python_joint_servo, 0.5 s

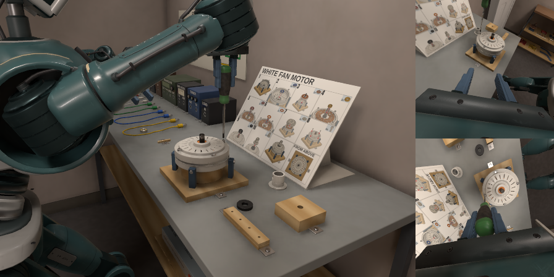R joints 116 12 -95 74 -66 97 -19, 479 -17 272, 1 0 -100, -99 14 -1, 29. L joints 93 104 -90 137 -50 48 -48, 325 230 194, 33 -77 -55, -92 -40 1, 48. Torso joints 322. Base. Camera 50 -731 436, 44 82 -36, 88 -47 0
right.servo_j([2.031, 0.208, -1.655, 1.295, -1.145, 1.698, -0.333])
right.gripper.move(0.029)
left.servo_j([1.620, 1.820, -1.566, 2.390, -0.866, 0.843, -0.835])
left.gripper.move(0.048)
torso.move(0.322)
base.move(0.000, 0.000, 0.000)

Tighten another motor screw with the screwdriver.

right.servo_j([1.951, 0.201, -1.539, 1.284, -1.245, 1.764, -1.482])
right.gripper.move(0.001)
left.servo_j([1.619, 1.820, -1.567, 2.390, -0.866, 0.841, -0.836])
